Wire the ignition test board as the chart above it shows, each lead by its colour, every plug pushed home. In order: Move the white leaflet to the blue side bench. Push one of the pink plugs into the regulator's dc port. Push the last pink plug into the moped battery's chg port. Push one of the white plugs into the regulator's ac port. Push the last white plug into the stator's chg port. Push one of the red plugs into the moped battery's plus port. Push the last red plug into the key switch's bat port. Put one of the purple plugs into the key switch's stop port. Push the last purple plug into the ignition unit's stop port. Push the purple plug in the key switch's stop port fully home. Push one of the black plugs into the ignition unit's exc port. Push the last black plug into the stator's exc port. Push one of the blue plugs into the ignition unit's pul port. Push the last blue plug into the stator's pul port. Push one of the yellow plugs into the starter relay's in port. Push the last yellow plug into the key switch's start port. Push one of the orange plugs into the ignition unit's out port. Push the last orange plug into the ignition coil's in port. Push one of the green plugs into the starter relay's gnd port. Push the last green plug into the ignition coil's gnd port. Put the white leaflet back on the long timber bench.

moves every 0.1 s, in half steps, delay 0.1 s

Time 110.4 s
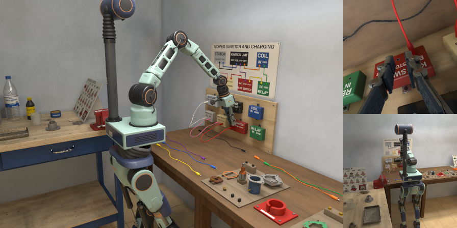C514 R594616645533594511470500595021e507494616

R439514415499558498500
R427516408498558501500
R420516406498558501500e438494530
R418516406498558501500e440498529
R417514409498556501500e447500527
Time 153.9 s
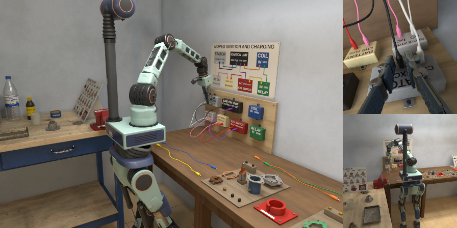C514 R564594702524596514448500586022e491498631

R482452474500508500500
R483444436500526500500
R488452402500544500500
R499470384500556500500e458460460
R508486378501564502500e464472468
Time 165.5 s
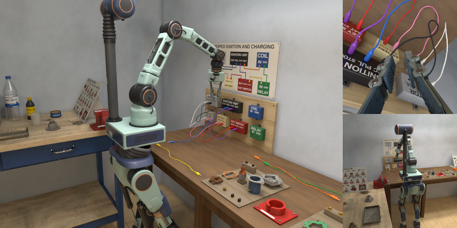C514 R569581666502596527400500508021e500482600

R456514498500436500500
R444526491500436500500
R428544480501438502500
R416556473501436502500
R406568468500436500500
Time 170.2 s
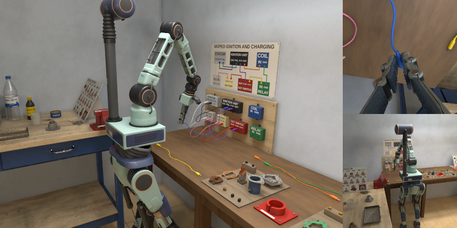C514 R517615656476596514450500413011e499482599

R550444538500564500500
R551444536499564498500
R554444537499564498500
R552446538502564499500
R554444537502564499500
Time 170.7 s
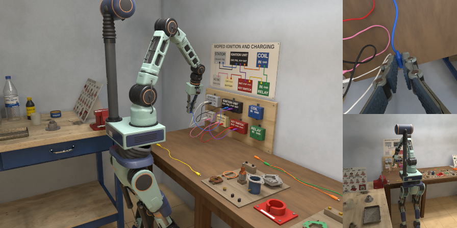C514 R531599666488596524410499457011e493479598

R553444535499564498500
R551444536499564498500
R551446536502564499500
R549458534502564499500
R547472535500566500500
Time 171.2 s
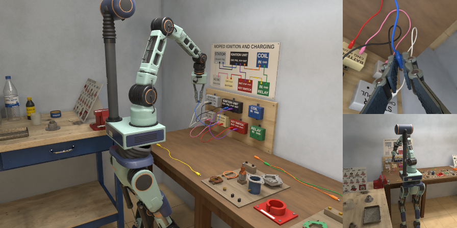C514 R545584676504596527401500516011e488478600

R541496535499564498500
R536514534499564498500
R529534529501562498500e492526560
R522546527501558498500
R515542523501546498500
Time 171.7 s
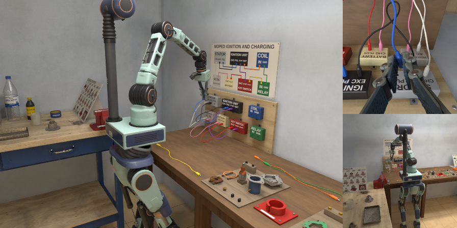C514 R556584685519596519428500569011e488483612

R511530518502534499500
R506516509500518500500
R502504501500506500500
hold
R499500498
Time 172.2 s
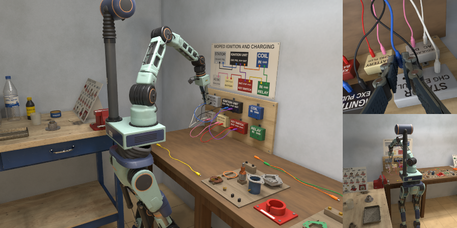C514 R559591689524596514449500586011e487488621

hold
R502502501
R514508505
R525514508
R530514511
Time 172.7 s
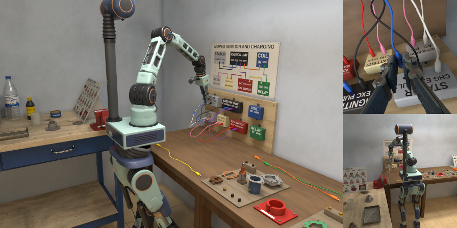C514 R559591689524596514448500586011e488489621

R530508512
R526504512
R519502509
R515500508
R513500509
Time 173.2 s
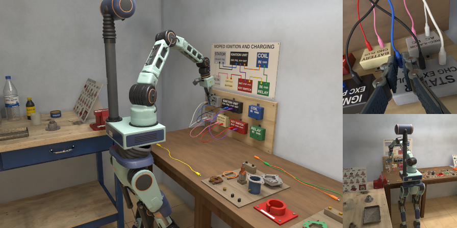C514 R567594692523596514449500586011e493493625

R515500508
R517500510
R520500511
R522502513
R522502513
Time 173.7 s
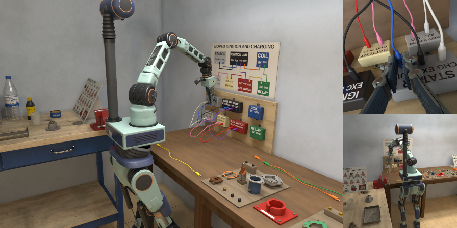C514 R569594693522597513448500586011e495496627

R513502509
R507500504
R502500499
R499500498
R497500497
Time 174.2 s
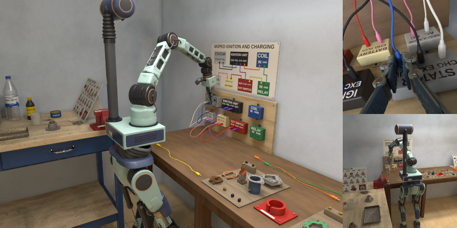C514 R570594694523596513448500586011e495495627

hold
hold
R498500499500500500510
hold
R498500499
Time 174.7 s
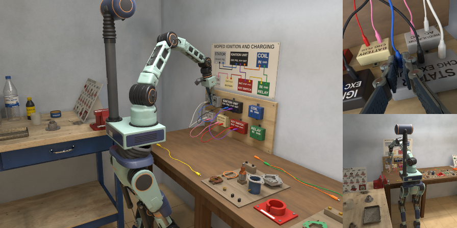C514 R570594693524596514448500586013e495495626

hold
R498496499
R487476491498498501500
R470458481499494502500
R439466465495478505500
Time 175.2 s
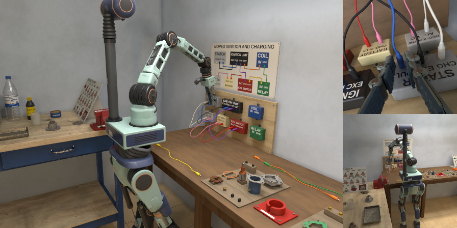C514 R568592693523596514448500585021e493493625

R412490450492462510500
R400518444489452511500
R400540444487446512500
R400550444485444512500
R400550444484446511500
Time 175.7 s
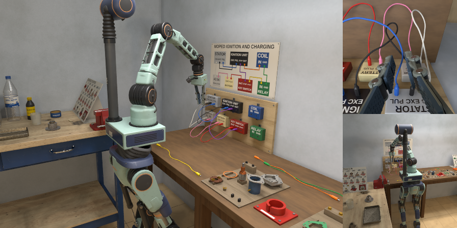C514 R546592680512598513422501562021e487483612

R400548444484446509500
R398548447484446509500
R398550445483446507500
R398550445483446505500
R395548444482448501500
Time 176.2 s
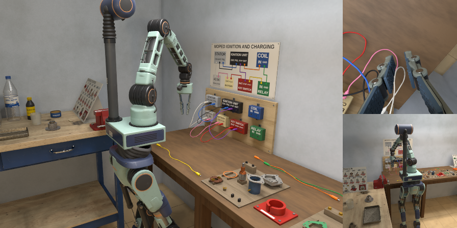C514 R519605665501600502401500516021e483479606

R395548444484450500500e466496505
R397548443485456500500
R399548441487460499500
R404544443489466499500
R412542450491472498500
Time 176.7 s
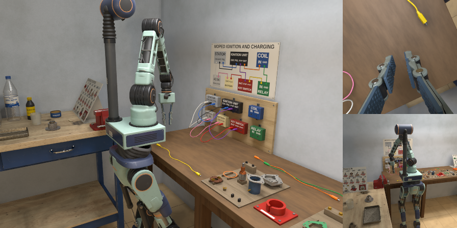C514 R493617651503599490403500474021e474478607

R429534459493480498500
R448524471496486499500
R472512483498492501500
hold
hold
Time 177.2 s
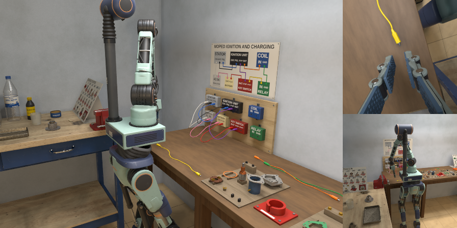C514 R474626640509598485411501454021e468479611

hold
hold
hold
R506512490500498500504
R511524480
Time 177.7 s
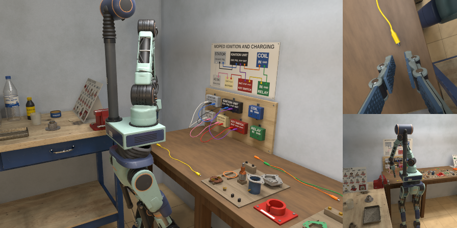C514 R474626640508598485411500454021e468479611

R517538471500496500500
R522546467
R518552468500496500500
R513548478
R507538488
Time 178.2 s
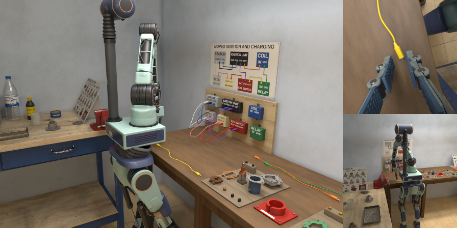C514 R478637632508598485413500452025e470484619

R503530495
R500520500
R500512500
R500506500
hold
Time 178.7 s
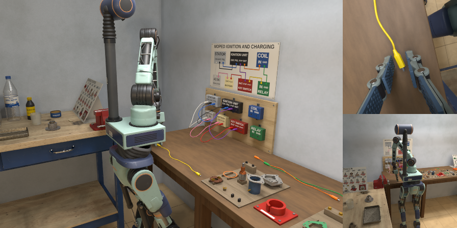C514 R479644631509598485413500451025e469489627

hold
R500500500500500500475
hold
hold
hold
hold
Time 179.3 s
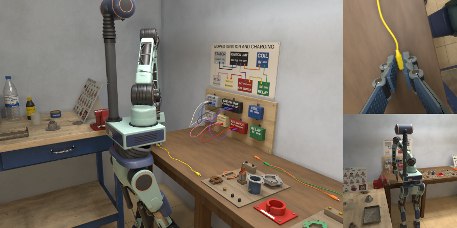C514 R479645631509598485413500451012e469489627

hold
hold
hold
R508474506500498500500
R519454518500494500500
R537464538501478502500
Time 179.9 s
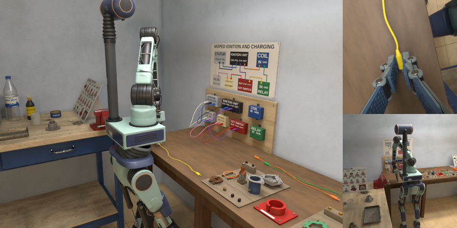C514 R480641632509598485413500450011e469488625

R546490554500462500500
R530504550498452501500
R505506534500448500500
R493504519502454499500
R491506511501468498500
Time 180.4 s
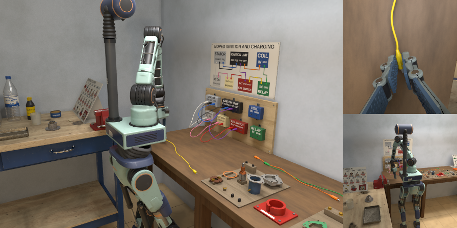C514 R487639642512599488435499424011e475487623

R495516505502484499500
R499526502500494500500
R500524500
R500516500500500500515
hold
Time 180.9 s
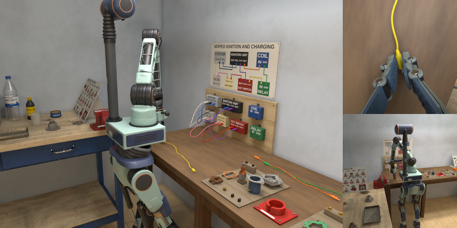C514 R486644643515598491448500415011e472490627

R500502500
hold
R500498500
R500478500504500505500
R499460498508498512500
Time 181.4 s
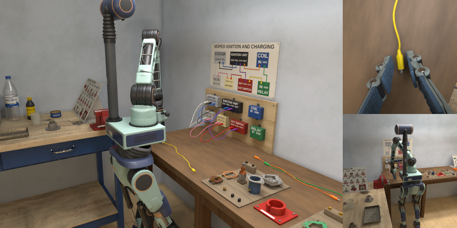C514 R486644643514599491448500415026e472490628

R505460496512496520500e559464434
R505470496513494523500e569474435
R504474499513494525500e581484432
R505476496514494527500e587492431
R505480496514494527500e589500430
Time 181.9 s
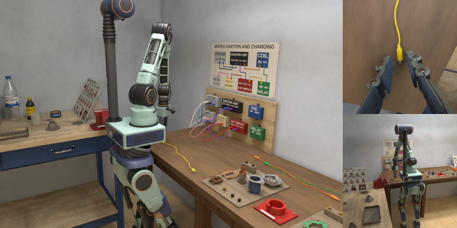C514 R487634643495600502452500412026e487483612

R506484498514494527500e587508433
R504486499513494525500
R504486499510496522500
R502492499506498515500
hold
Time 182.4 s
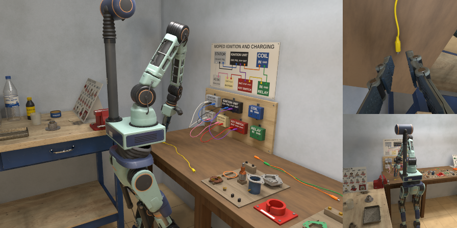C514 R488630642474596513456500410026e508485594

hold
R500500500
R502500499500500500495
R500510500501508502500
R498522501499518504500
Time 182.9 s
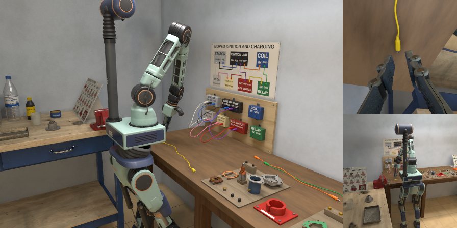C514 R488630642472595513456500410021e510485592

R498538499498526507500
R499552498500532506500
R499550498499524504500
R499538498
R500526500500502500500
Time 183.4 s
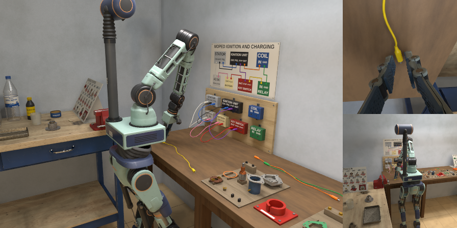C514 R488640642471594519438496422021e520494597

R500520500
R500512500
hold
R499504498500500500479
hold
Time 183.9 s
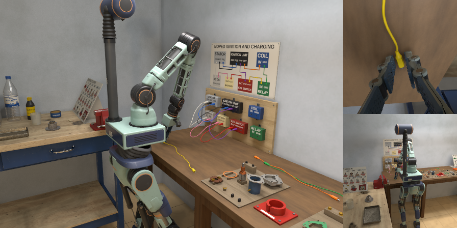C514 R488644642471594519437497422021e523497600

R500504500
hold
hold
hold
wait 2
R503474503
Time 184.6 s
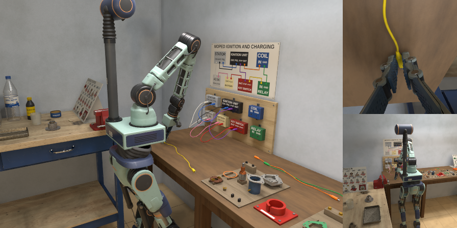C514 R488645642471594520437497422011e523497600

R510444514
R524418535
R539408558
R548406570e451462478
R554408575500498500500e461474492
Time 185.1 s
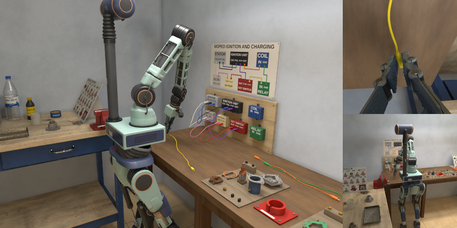C514 R493629649471594519437497422011e513487592

R552412577500496500500
R555414578502494499500
R555414580502494499500
R555414578502494499500
R557414578502494499500
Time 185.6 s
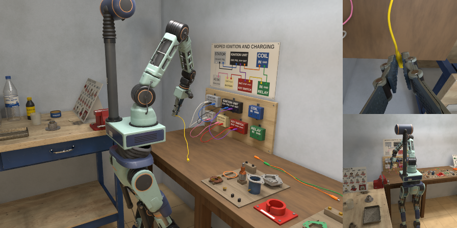C514 R506607668471594518440497420011e507483592

R560412575
R570412558500508500500
R577416533502520499500
R579434485502536499500
R580456443502552499500
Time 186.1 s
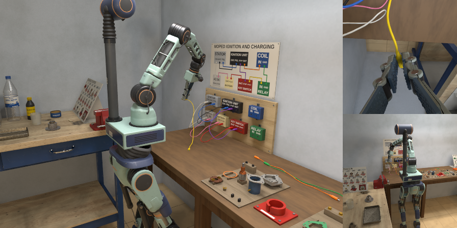C514 R524582686472594520437498422011e510486597

R572474414502558499500
R565484405499558498500
R563490404499556498500
R563496406500556500500
R568506407498556501500
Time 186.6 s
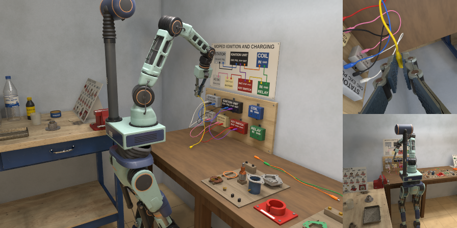C514 R542574667485594531409499459011e497477582

R575520409498556499500
R579540418498554499500
R583558423499554498500
R583572432499554498500
R582578436498552499500
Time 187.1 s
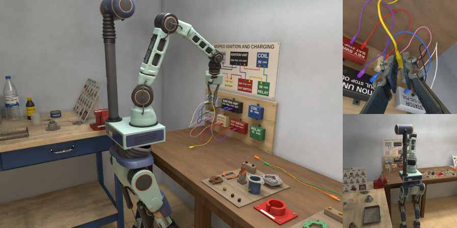C514 R562580643502594534400499509011e495476577

R582578442498550499500
R584580442499552498500
R584580442499552498500
R582580442499550498500
R578578443498548499500
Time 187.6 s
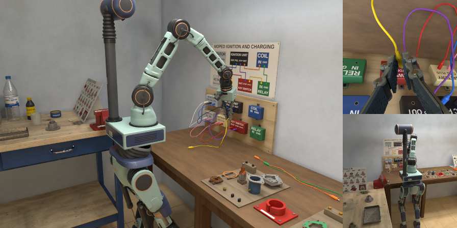C514 R586603625519594528419499559011e510483578

R573572449499546498500
R559556459499538496500
R542540472499526496500
R522520488498512499500
R505506496498504501500
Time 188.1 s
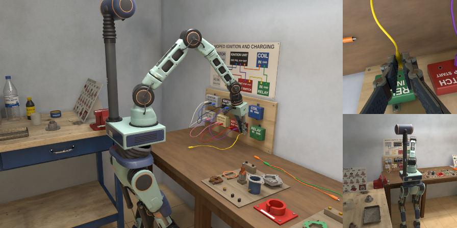C514 R604620612529594519447499585011e524493582

hold
hold
hold
hold
hold
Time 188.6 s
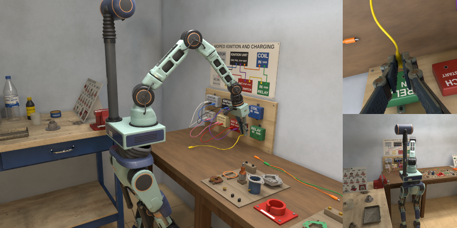C514 R604621612529594517448500586011e524493583

hold
hold
hold
R513506503
R525512508
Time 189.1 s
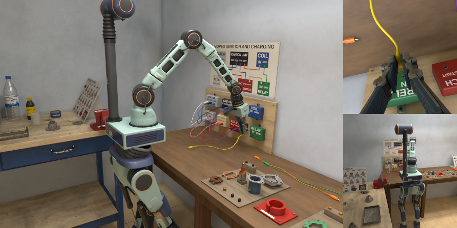C514 R604621612529594517448500586011e524493583

R530514511
R528508511
R524504512
R518502512
R515500508
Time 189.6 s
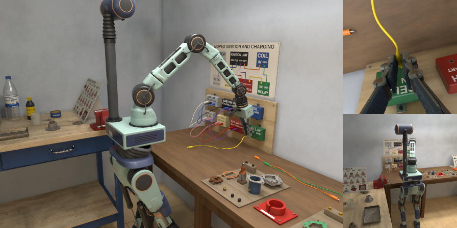C514 R611623614529594517448500585011e529498585

R515498508501500498500
R515500508
R517500510
R520500513
R523500515
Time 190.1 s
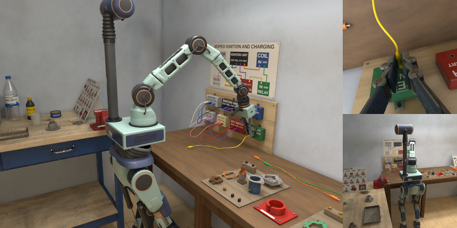C514 R614624616528594518448500585011e531500586

hold
hold
R508496506
R502496501
R498496501
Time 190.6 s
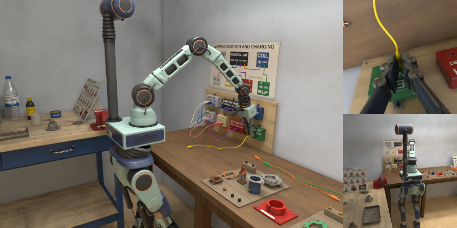C514 R615624616528595517448500586011e531501587

R498496499
hold
R498498499
hold
hold
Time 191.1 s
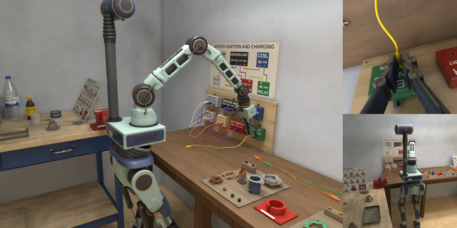C514 R615624616529594518448500585011e531500586

hold
hold
hold
hold
hold
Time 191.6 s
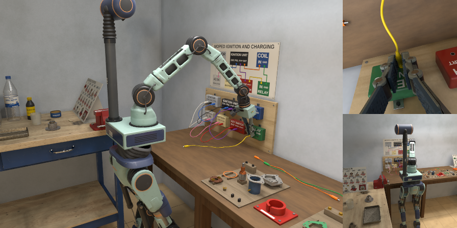C514 R615624616529594518448500585011e531500586

hold
hold
hold
hold
hold
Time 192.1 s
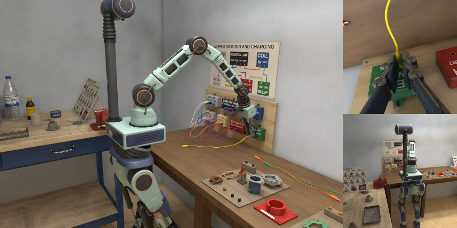C514 R615624616529594518448500585011e531500586

hold
R496498499500500500510
hold
R498498499
hold
